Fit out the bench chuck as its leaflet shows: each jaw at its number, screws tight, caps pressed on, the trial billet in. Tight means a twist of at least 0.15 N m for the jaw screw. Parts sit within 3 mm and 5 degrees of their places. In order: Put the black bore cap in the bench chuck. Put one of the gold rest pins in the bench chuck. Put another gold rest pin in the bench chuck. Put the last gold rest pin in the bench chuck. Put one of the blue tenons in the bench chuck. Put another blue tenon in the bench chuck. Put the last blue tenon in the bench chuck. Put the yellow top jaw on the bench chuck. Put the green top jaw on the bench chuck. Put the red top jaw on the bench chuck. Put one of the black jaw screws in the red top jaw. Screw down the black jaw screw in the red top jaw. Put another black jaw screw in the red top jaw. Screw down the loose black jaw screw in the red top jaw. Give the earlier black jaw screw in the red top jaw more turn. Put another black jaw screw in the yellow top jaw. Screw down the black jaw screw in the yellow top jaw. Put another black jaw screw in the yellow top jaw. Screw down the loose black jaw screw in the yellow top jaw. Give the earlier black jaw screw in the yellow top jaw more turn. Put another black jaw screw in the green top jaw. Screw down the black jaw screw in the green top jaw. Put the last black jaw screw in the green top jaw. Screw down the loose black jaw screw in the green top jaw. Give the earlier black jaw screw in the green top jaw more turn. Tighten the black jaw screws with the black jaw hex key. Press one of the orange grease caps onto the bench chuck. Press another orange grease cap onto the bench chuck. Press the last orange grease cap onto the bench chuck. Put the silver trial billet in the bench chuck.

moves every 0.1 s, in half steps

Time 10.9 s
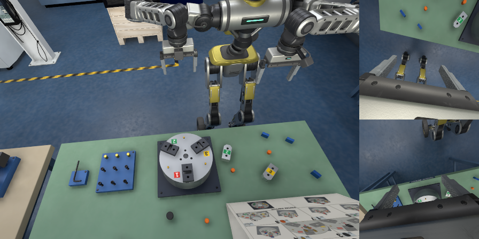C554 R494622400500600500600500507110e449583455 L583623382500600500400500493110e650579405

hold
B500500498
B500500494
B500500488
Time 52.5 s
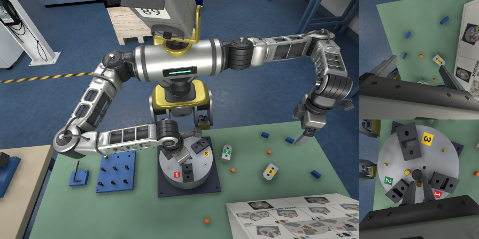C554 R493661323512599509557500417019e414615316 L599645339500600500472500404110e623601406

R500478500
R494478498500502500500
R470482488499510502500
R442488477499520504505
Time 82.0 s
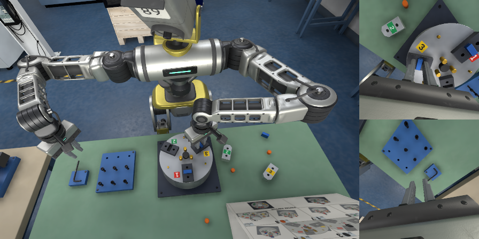C554 R399645322500600500456500410019e364598384 L512661336500600500417500445019e583594329

L504474499
L527468494500496500500
L555474486502492501505
L579486484503490503500
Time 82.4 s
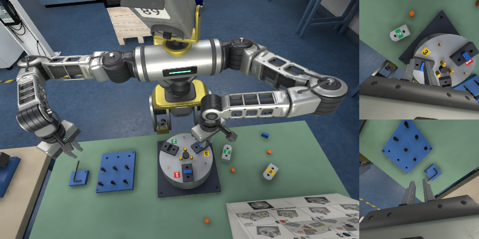C554 R399645322500600500456500410019e364598384 L519655334499600501419500442024e589591333

L595496485505488504500
L604506492505486504500e591508589
L604512498504486501500
L601516506504486501500
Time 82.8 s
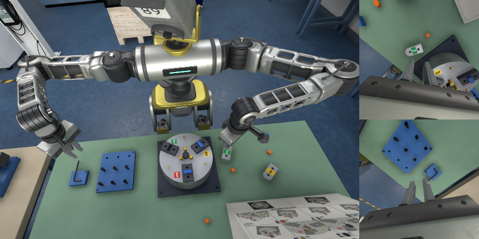C554 R399645322500600500456500410019e364598384 L541656332496600504425500434024e609593352

L601518514503486503500
L599520524503486503500
L597522532504484501500
L592526541506484502500
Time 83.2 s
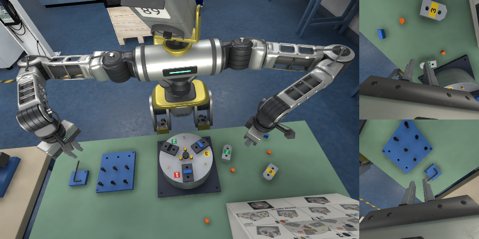C554 R399645322500600500456500410019e364598384 L562661338493600506433500426024e621599377

L587528548505486504500
L583530555503486503500
L580530558503486503500
L569532559504488501500e485512609
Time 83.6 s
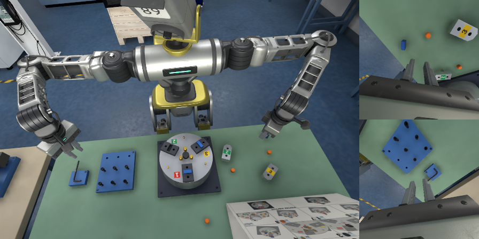C554 R399645322500600500456500410019e364598384 L580667350489599508441500419024e623602404

L558534553502490501500
L541534543502492501500
L530534531
L516532516500498500500
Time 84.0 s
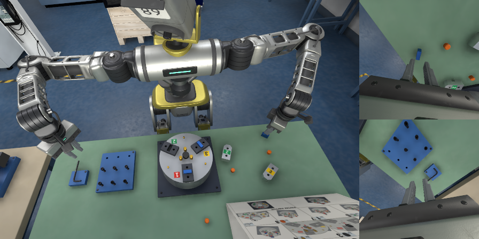C554 R399645322500600500456500410019e364598384 L588675358488599508445500417024e620603419

L504526506
L500516500
hold
L500502500
hold
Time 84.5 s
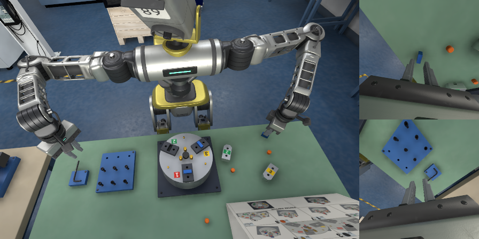C554 R399645322500600500456500410019e364598384 L588678359488599508445500417024e620602419

hold
hold
L500510500
L500520500502498501500
L500522500
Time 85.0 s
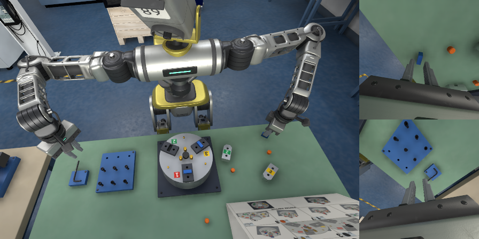C554 R399645322500600500456500410019e364598384 L588680359487599508446500416024e620602418

L500518500500500500500
L500514500
L500510500
hold
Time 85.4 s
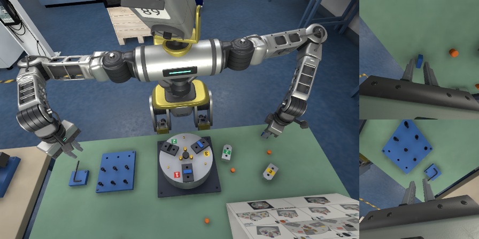C554 R399645322500600500456500410019e364598384 L588683359487599508446500416024e621602416

hold
L500500500500500500476
hold
hold
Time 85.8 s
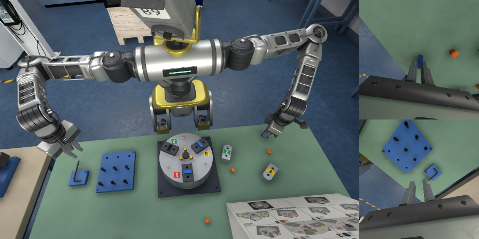C554 R399645322500600500456500410019e364598384 L588683359487599508446500416011e621602416

hold
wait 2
L500488500
L496476499500498500500
L478460484500490500500
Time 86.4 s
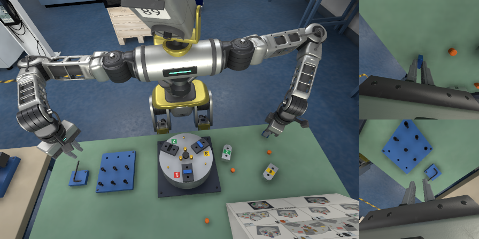C554 R399645322500600500456500410019e364598384 L588681359487599508446500416011e620602417

L456450467500478500500
L437444454500468500500
L424442450500464500500
L414446447500460500500
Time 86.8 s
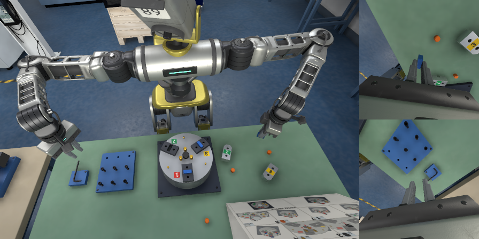C554 R399645322500600500456500410019e364598384 L576669350486599505465500406011e623602406

L410450447500456500500
Re502500501 L406456452499454502500e498480386
L405458456499454502500e486470384
L402462459500454500500
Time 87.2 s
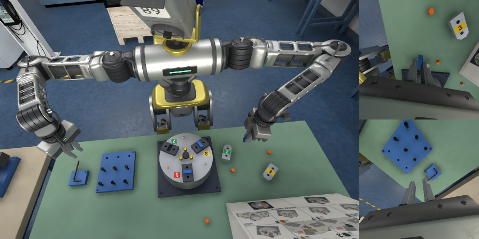C554 R399645322500600500456500410019e364598384 L556659339485599501497500400011e622598381

L399466462500452500500
L397470468499450502500
L395474474499450502500
L392476477499450502500
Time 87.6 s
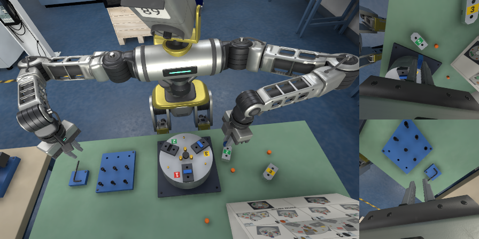C554 R399645322500600500456500410019e364599384 L534653332486599496532500405011e611592354

L390478483499450502500e405466397
L390482489499450502500e393460410
L390486495500450500500e383468420
L388490501500452500500e375474432
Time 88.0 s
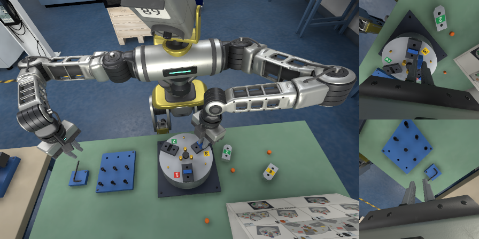C554 R399645322500600500456500410019e364599384 L510649329489599491564500423011e588584333

L391494506499452502500
L398500511499456502500
L408506512499460502500
L427516512500468500500
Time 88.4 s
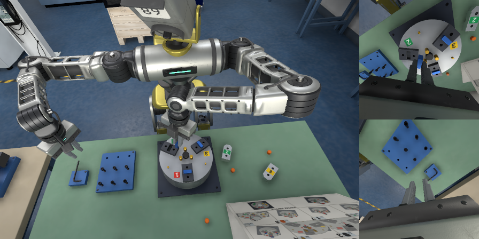C554 R399645322500600500456500410019e364599384 L488649331492599488585500448011e562581324

L448524510500478500500
L475528506499488502500
L493526502
L500516500
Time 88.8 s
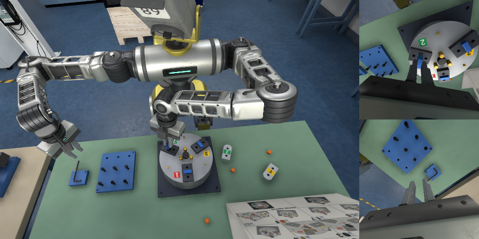C554 R399645322500600500456500410019e364599384 L481654333493599487590500457011e553584322

hold
hold
hold
L503504499
